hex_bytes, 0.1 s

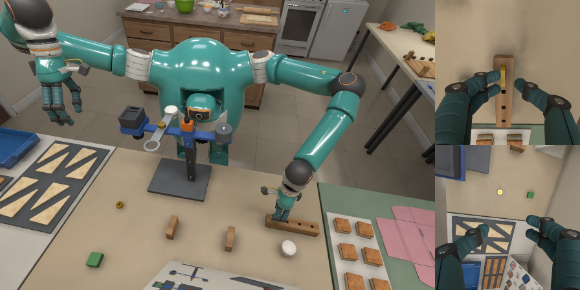R -373 377 454, 1 98 -21, 7 -21 -98, 54, tips 0 -36 146, 12 35 146, -12 35 146. L 245 717 357, 0 100 0, 22 0 98, 20, tips 0 19 146, 12 -18 147, -12 -17 146. Base. Camera 805, 3 73 68, 100 -4 0

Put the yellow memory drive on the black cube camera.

8007FD80C8008008009088008008008008008008008008007D58608737B17DD800D73800800800800800800800800800800800800
